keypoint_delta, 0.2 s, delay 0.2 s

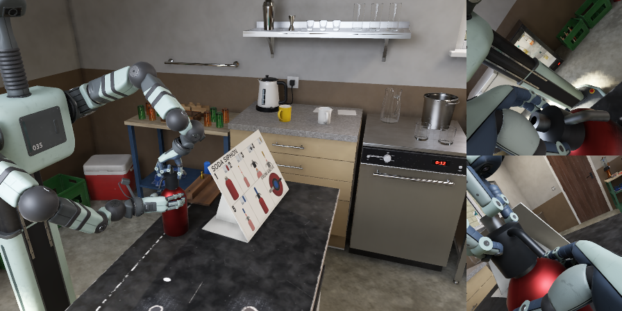R -235 630 1116, 41 14 90, 91 0 -42, 77, tips 14 -3 105, 19 84 106, 4 89 105, -9 90 103. L -229 559 1121, -1 100 0, 97 1 -24, 44, tips 13 -11 105, 20 -67 105, 5 -67 105, -8 -34 53. Base. Camera 788, -1 40 92, 100 2 0

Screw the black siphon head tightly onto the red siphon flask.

R501503499513501494486502506t496536498i498492502m500491501r501488502 L501501501481500493518500506t502478496i499513498m500511497r500500497 B500500500
